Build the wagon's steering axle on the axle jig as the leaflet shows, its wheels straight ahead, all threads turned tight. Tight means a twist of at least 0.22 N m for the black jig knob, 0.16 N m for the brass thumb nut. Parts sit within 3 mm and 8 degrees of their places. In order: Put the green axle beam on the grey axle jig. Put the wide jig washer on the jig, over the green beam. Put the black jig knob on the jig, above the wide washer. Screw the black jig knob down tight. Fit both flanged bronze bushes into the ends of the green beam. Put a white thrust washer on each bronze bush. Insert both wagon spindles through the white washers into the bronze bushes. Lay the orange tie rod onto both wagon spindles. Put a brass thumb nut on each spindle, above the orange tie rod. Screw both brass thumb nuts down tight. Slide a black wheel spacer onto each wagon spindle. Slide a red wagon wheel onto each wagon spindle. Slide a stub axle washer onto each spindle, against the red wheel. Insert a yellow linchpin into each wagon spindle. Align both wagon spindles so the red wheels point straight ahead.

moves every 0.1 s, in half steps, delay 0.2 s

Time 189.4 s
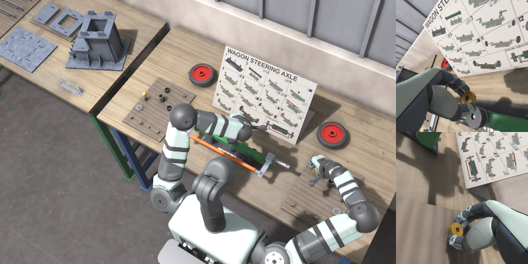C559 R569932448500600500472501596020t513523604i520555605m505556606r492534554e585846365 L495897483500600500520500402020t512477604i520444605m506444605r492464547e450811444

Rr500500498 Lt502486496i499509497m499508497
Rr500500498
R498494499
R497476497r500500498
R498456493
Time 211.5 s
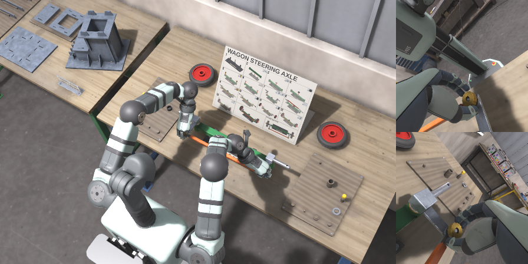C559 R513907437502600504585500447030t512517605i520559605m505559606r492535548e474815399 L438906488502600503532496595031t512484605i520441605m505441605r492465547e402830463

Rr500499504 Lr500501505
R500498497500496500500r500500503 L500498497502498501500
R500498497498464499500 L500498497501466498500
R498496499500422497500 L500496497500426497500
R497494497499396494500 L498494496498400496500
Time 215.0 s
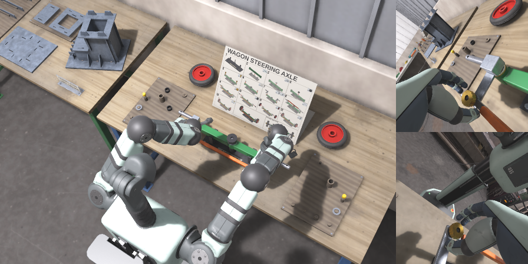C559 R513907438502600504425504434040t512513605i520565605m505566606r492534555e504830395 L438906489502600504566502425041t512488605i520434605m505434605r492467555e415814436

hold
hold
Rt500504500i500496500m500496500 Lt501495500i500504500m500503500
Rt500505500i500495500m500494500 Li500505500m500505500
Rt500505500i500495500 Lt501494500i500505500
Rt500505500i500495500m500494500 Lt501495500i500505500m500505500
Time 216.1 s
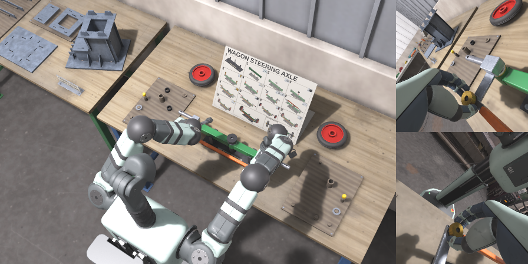C559 R513907438502600504425504434023t513521605i520556605m505556606r492534555e504830395 L438906489502600504566502424024t512480605i520443605m505443605r492467555e415814437

Rt501509497i499496498m500494497r500500499 Lt500495499i499502499m500502499
Rt501512496i499495498m500492497r500500497 Lt501488497i499504498m500504498r500499499
Lt502481494i498507497m500506496r500500497
R497498497500524500500i499494499 L497500497500516500500t502481494i499508497m500507497
R497498497500564503500t500510498r500500498 L496500499500546500500t502481494i499509497m500509496r500500498
R498498499502594504500r500500498 L496498499502568501500m500509497r500500498
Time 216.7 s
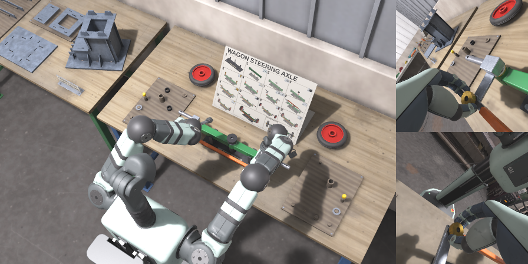C559 R513907438502600504425504434020t513523604i520555605m505556605r492534553e504830395 L438907489502600504566501425020t513478605i520446605m505445605r492466554e415814437

R498496499502606504500r500500498 L497498497502576501500t501482495r500500498e451474509
R498496499502606504500t502512497i499494498m500491497r500500498 L498498499500576503500t500482495r500500498
R500498500502606504500t502514496i499493498r500500498 L497498500500578503500
R500498500502606504500t502516495i499492497m500490496r500501498e516470423 L496498499500578503500r500500498
R500496500502608504500 L496500499502576501500
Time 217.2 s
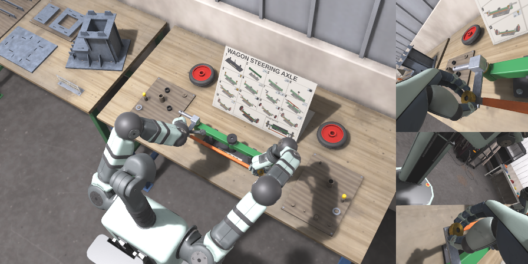C559 R513907438502600503400502505020t512522604i520554605m505556605r492534550e512824381 L438907489502600503516503401019t514478605i521446605m505445605r492466551e404808437

R497496500502606504500r500501499 L497500500502576501500
R497496500503606503500r500501499 L497498500500578503500r500499498
R497496500503606503500t502513496i498494498m499491497 L496498499500578503500
R498496499502606504500t502510497i499496499m499492498 L496498499500578503500
R498496499503604505500r499501499 L497498500500578503500
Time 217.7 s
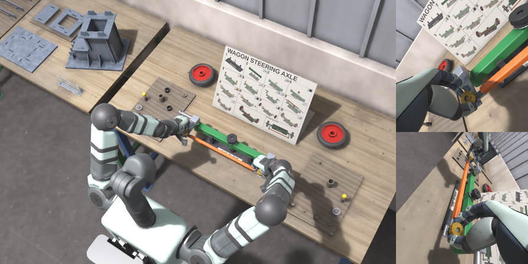C559 R513908438502600503447498585019t513523604i520554605m506556605r492535548e513816363 L438907489502600504449504414019t514478605i521446605m505445605r492466548e384806446

R498496499503606505500i499495499 L497498500500578503500r500499500
R498498499502606504500t501512497i499494499m500492497e428468560 L496498499502578501500
R498498499502602504500t501514496i499493498m500491496e443486567 L496498499502576501500
R497498497502602504500t501516496i499492498m500490496e441496576 L498498499502576504500
R500498497502604504500t501514496m499491496 L500498497502576504500t499482494
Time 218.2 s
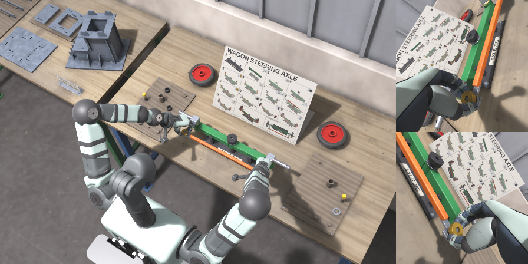C559 R513908438502600503539496592020t513523604i520555605m505556606r491536547e500807367 L438907489503600504406504467019t514478605i521446605m505445605r492465547e366812456

R500498497502606504500t501515495m499490496 L500498497500578503500
R500498497502608504500t500513496i498494498m499491497 L500498497500578503500
R500500497502608504500t500510497i499495498m500493497 L500498497502578504500
R503500497502608504500 L501498496502578504500
R504498495502606504500 L501498496502578504500
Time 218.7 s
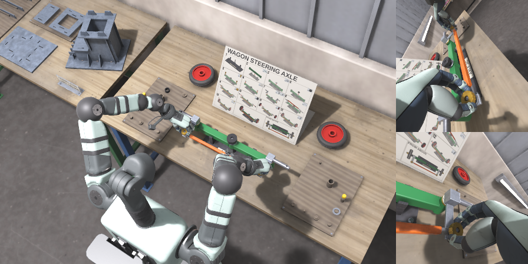C559 R513907438502600504597497523019t513523604i520554605m505555606r491536547e482808387 L438907489503600503406502534019t513478605i521447605m505445605r492464547e369818462

R502498494502606504500t501512497i499496499m500494498 L501498496502578504500
R503498493502606504500 L503498497502576504500
R503500493502608504500t501513497i499496499m500493498 L503498497500576503500
R503500493502606504500e494568552 L501498496500576503500
R502500494503606505500t502515496i499495499e491564546 L501498496502576504500
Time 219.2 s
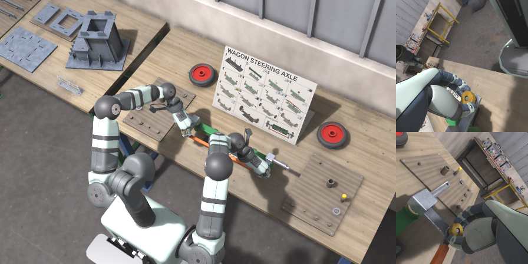C559 R512907438503600504574500433020t512522604i520554605m505555605r491536547e477820402 L437907489503600504451498587019t513478605i521447605m505445605r492464547e383824466

R502498494503604505500t503517496m499492497e498556534 L501498496502576504500
R502498494502604504500t503517495i499494498m499491496e518550522 L501498496502576504500
R502498494502586504500 L501498496500562503500
R502500494500546503500i499493498 L501498496502534501500
Re513506497
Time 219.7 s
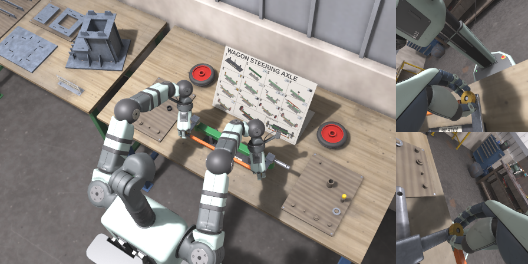C559 R512907438503600504488504401019t512523604i520554605m505555606r491536547e478834412 L437907489503600503518496598019t513478605i521447605m505445605r492464547e399829464

R499498494500500500500 L498496499
Rt502510498i499495499m500493498
Ri499496499
hold
Rt502511497
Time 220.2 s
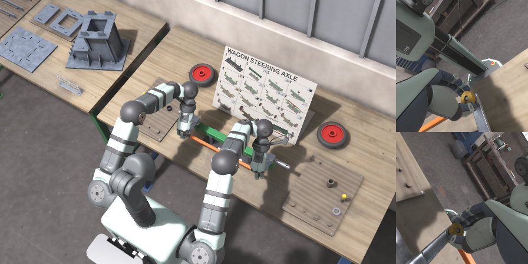C559 R512907438502600503468504405020t513522604i520554605m505555606r491536547e481835411 L438907489503600504532496595019t512477605i521447605m505445605r492464547e403830463

R501498493
R502498491
Rt502513496m500493497
Rt502515496i499495498m500493497
Rt503517495i499494498m500492497
Lt501484495i498508498
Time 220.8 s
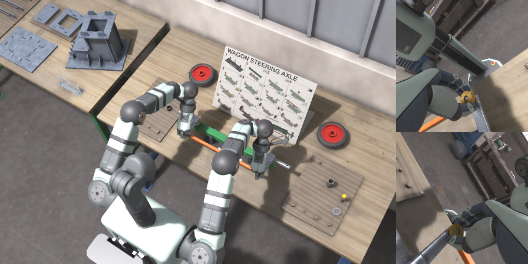C559 R513907438502600504468504405019t512522604i520553605m505555606r491536547e482835411 L438907489503600504532496595019t512477604i521447605m505445605r492464547e403830463

Rt501508498i500498499m500496498 Lt500492498i499504499m500505498
Rt500499500i500501500m500501500 Lt500501500i501500500m500501500
Li500499500m500499500
Rt500499500i500501500m500501500
Ri500502500m500501500 Lt500501500i500499500m500499500
Rt501499500m500502500 Li500499500m500499500
Rt501495500i500506501m500506500r500500501 Lt500505500i500494500m500495500r500500501
Rt501491500i500510501m500509500r500499504 Lt500507500i499491500m500491500r500501504
Rt500493500r501497505 Lt501507500
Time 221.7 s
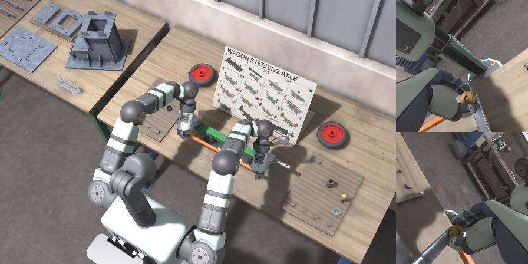C559 R513907437502600504468504405024t512519604i520555605m505557606r491536547e482835411 L438907489503600504532496595023t512479605i521444605m505442606r492464547e403830463

Rt500497500i500506500r501498506 Li499495500m500496500r500501505
Rr501499505 Lr500501504
Rt500501500 Lr500501504
Rr500500502
hold
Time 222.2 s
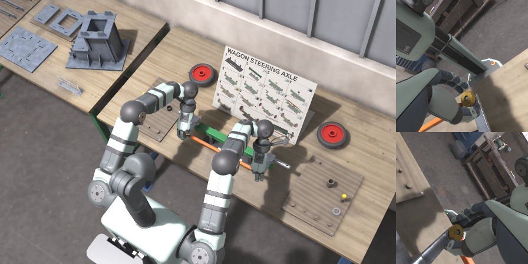C559 R513907437502600503468504405041t512512604i520565606m505566606r492534553e482835411 L438907489503600504532496595039t513487605i520435606m505434606r492466553e403830463

R500498497501474498500 L498498496500476500500
R500498497500432497500 L498498496498438499500
R494496498498404496500 L497496497498414496500
R491494498498396496500 L494496498498406496500
R496494499498394496500 L497494497501404496500
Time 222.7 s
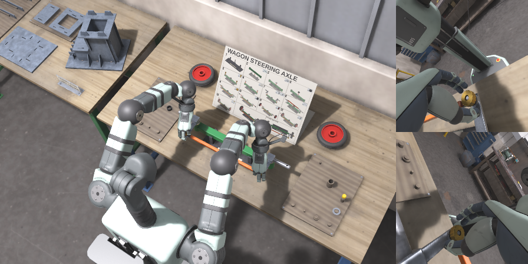C559 R514907437502600504490504401040t512513604i520566606m505566606r492534555e479832410 L438907489502600504512496599040t513487605i520435606m505434606r492466555e398829465

R500496497498394496500 L501494496500406497500e422476498
R501498498498394496500e491448457 L503496497500406497500
R501496498500394497500 L503498497500406497500
R500496500501394496500 L501498498501406496500
R498498499501396496500 L500498497501406496500
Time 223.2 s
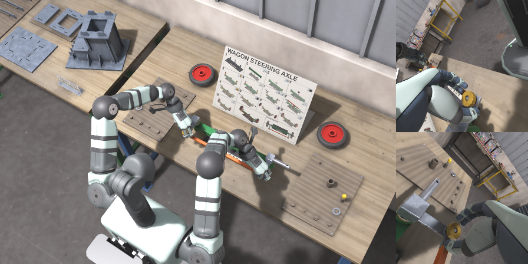C559 R513907437502600503575500434040t512513604i520566606m505566606r492534555e471817402 L437906489502600503433499575040t513487605i520435606m505434606r492466555e378822465

R497498497499396494500 L498496499498406496500
R500498497499396494500 L501498498498406496500
R503498497499396494500 L503498500500406497500
R504498498500394497500 L503498500501406498500
R504498498498394496500 L504498498500406497500
